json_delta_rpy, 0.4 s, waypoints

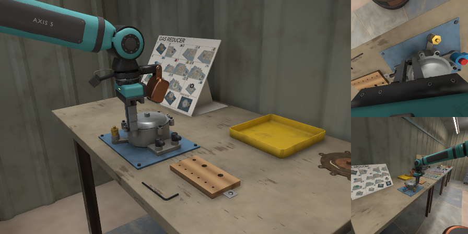R 626 -121 83, 0 0 -100, 31 95 0, 16. Base. Camera 194 -791 383, 62 70 -34, 74 -67 -5

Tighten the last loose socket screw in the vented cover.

{"arm": {"position": {"x": -0.4, "y": -0.5, "z": 15.5}, "rotation": {"roll": -0.1, "pitch": 0.1, "yaw": 0.0}, "grip": 0.19}}
